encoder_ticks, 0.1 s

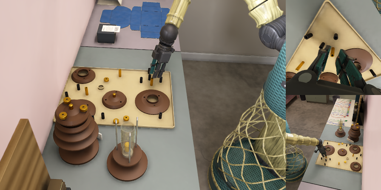R joints 165 52 -13 128 -86 -36 -133, 551 -484 887, 21 -2 -98, 9 100 0, 28. Torso joints 601. Base. Camera 1189 420 1765, -39 -62 -69, -87 49 5
3920,2639,1905,3506,1069,1635,538,28,601,0,0,2048

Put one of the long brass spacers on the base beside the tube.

3905,2639,1908,3503,1057,1643,548,28,601,0,0,2048
